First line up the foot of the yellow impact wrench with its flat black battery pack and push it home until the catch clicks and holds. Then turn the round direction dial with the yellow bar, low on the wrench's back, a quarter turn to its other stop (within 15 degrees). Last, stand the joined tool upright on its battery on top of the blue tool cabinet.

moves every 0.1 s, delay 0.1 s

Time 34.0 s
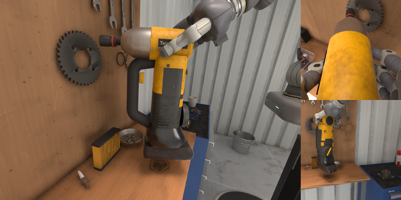C517 R513493353418558503504501600066t500450676i530542678m500539678r470545678e652413395

R534490542500518500500
R533490543500518500500
R531490545500518500500
R527491547500519500500
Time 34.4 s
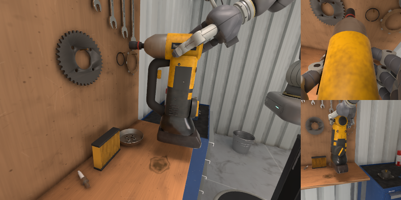C517 R527493371422558525530500595066t500450676i530542678m500539678r470545678e662411396

R524491548500519501500
R521492548500519501500
R517492549501519500500
R514494551501518500500
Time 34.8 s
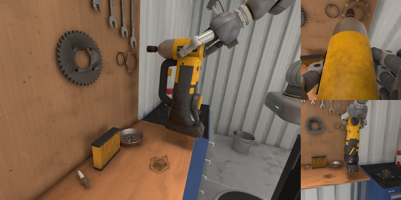C517 R537493392432558545555500583066t500451676i530542678m500539678r470545678e666411397

R511495552500518501500
R508495552500518501500
R504494551500518501500
R501496551501517501500
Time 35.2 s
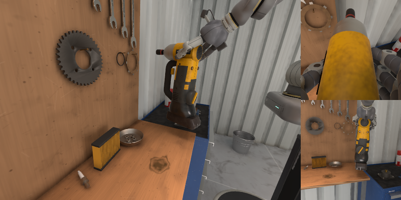C517 R540494416447558562576500565066t500451676i530542678m500539678r470545678e662411398

R498496551500516501500
R496496550500516501500
R494496549500515501500
R492497549500515501500
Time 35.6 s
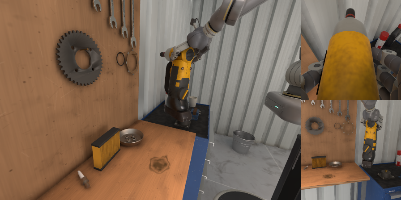C517 R539497439464558573590499544066t500451676i530542678m500539678r470545678e651413401

R491497549500515501500
R490496548500515501500
R490496548501515502500
R490495548501514502500
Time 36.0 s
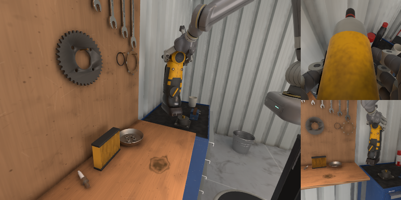C517 R535500463483558580598499522066t500451676i530542678m500539678r470545678e635419406

R490496546500513501500
R492498542500512502500
R493502534501510502500
R495506524501508501500
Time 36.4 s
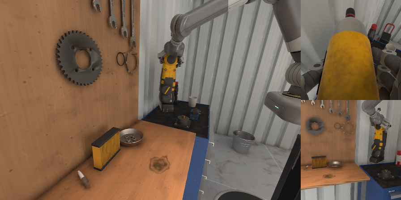C517 R531503484499558582600499501066t500451676i530542678m500539678r470545678e621428412

R497510516500505501500
R499514508500503502500
R500516502
R500517497
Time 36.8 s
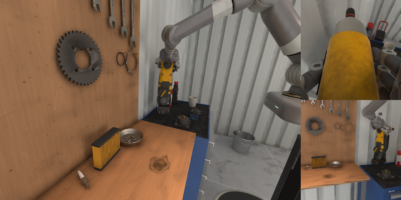C517 R529513492506557582600499493066t500451676i530542678m500539678r470545678e614434415

R501517496
R502513497
R502507497e497503507
R502500496
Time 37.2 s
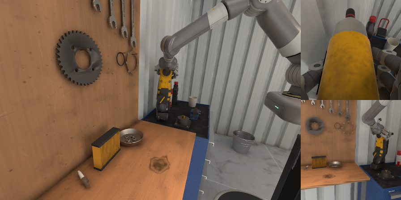C517 R529524492506557582600499494066t500451676i530542678m500539678r470545678e610437417

hold
R502491497
hold
hold
